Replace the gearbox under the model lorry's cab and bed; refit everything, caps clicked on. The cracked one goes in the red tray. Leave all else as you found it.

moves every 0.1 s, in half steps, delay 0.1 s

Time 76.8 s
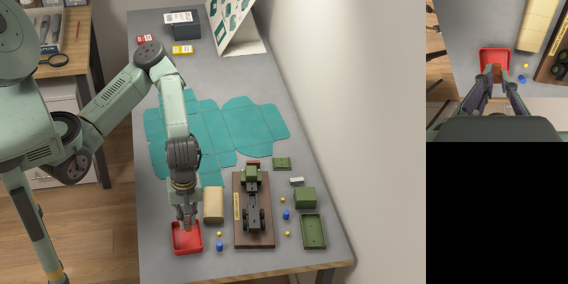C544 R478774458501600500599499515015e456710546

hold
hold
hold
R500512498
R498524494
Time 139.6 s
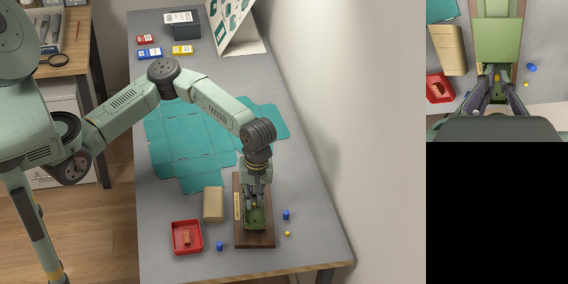C544 R523776476500600500600500500011e463722543

hold
hold
R500500500500500500510
R500500500500500500507
hold
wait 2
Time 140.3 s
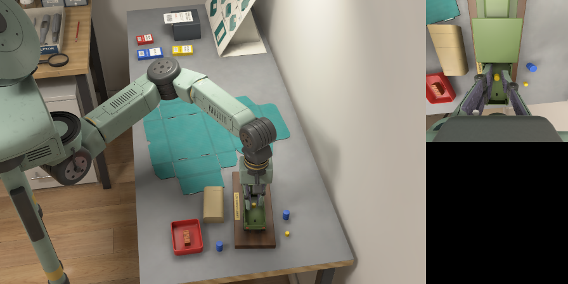C544 R523776476500600500600500500018e463722543

hold
R500480500
R502462498500500500504
R519452487
R540460475
R564484462
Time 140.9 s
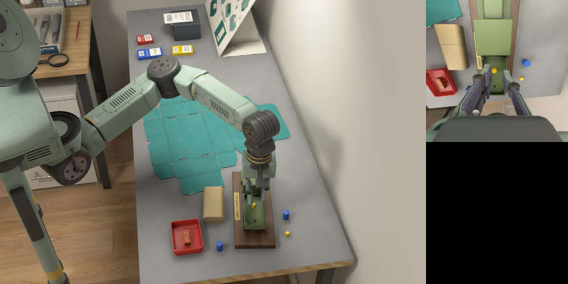C544 R526768475500600500600500500022e464719541

R575512455
R577534451
R571550455
R546566473
R519572489
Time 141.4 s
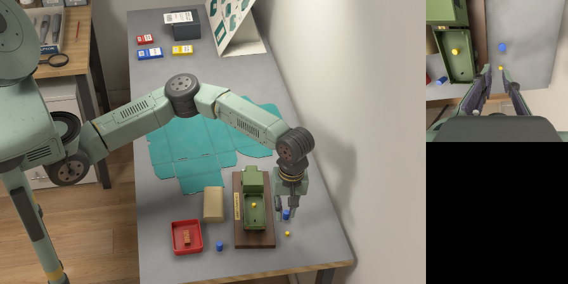C544 R545774463499600500600501500022e477722523

R506560498
R502542500
R500522500
hold
hold
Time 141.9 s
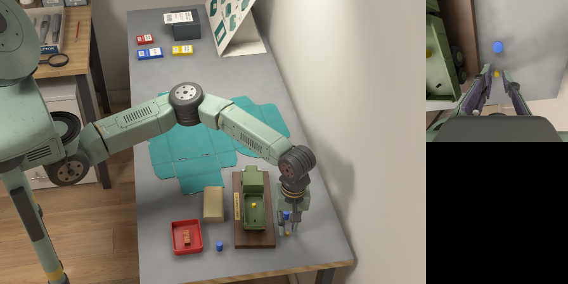C544 R546786462500600500600500500022e479728522

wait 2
R500508500
R498516500500498500500
R498520500
R500514502
R500508500
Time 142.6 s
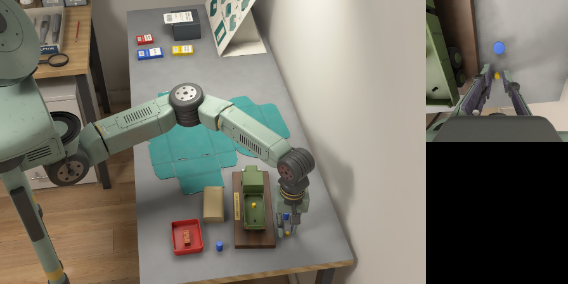C544 R546789462500600500600500501022e479729523

hold
hold
R500500500500500500478
hold
hold
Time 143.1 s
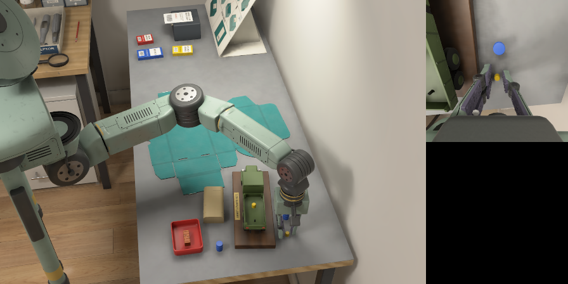C544 R546790462500600500600500501020e479730523

hold
hold
hold
hold
hold
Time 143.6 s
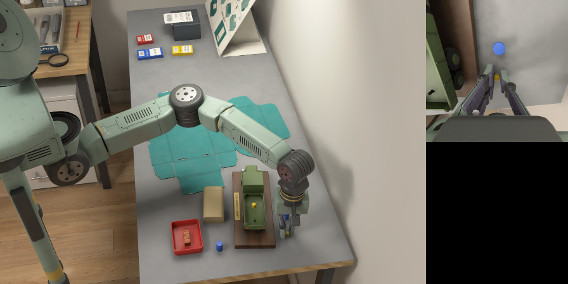C544 R546790462500600500600500501011e479730523

hold
hold
R500482500
R500460500
R496438500
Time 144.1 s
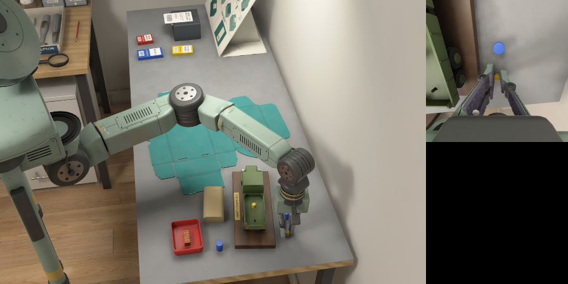C544 R546787462500600500600500501011e479729523

R486426501
R462422503
R438424504
R422438505500502502500
R416454506
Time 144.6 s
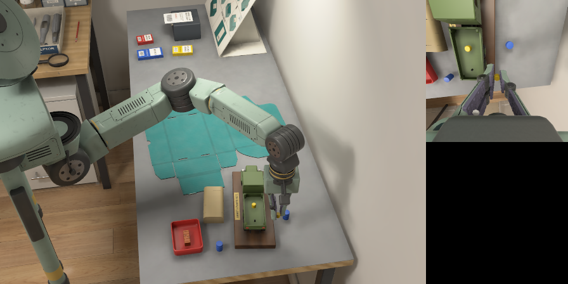C544 R536768463501600500600499500011e475719526

R432494503
R458532501
R480548501
R492540501
R498522500
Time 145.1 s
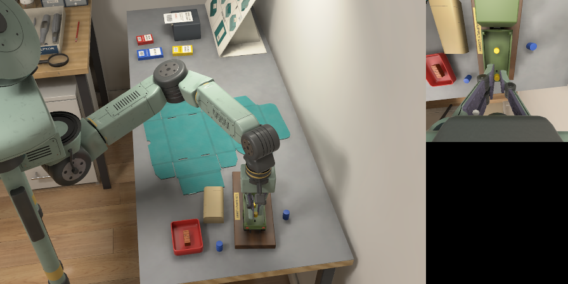C544 R523771464500600500600500500011e469718535

hold
hold
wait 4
R500502500
R500506502
R502510502
